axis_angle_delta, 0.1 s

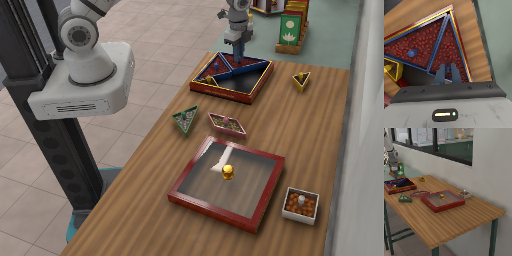R 571 160 65, 0 0 -100, 71 70 0, 14. Camera 442 -987 741, -5 75 -66, 100 -1 -9

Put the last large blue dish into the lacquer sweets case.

position: 0.0 0.1 -0.4; rotation: 0.70 -0.71 -0.04 0.1; gripper: 0.0
